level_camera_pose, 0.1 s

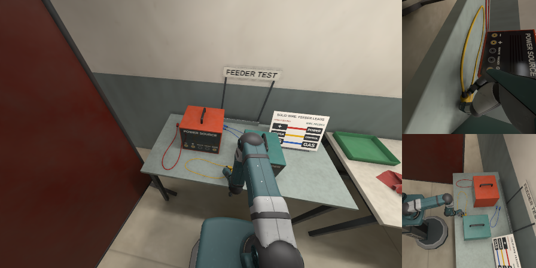R 227 932 482, 54 69 49, -68 0 74, 8, tips 15 31 125, 15 64 126, 6 44 68. Base. Camera 1749, 0 73 68, 100 0 0
R557733371554569549432500574008t500500500i500500500m500500500 B500500500

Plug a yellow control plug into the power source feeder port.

R556730371553569549432500574000t502523491i503478491
